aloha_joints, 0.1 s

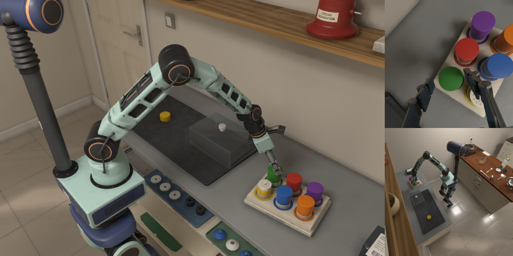R joints 41 40 16 101 -41 19 42, 568 -304 943, 34 -24 -91, -58 -81 -1, 69. Torso joints 412. Base. Camera -310 -869 1865, 52 62 -59, 75 -66 -5
[0.710, 0.701, 0.286, 1.768, -0.713, 0.336, 0.733, 0.50, 0.412, 0.000, 0.000, 0.000]

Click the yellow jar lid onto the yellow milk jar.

[0.730, 0.619, 0.353, 1.803, -0.673, 0.392, 0.679, 0.50, 0.412, 0.000, 0.000, 0.000]
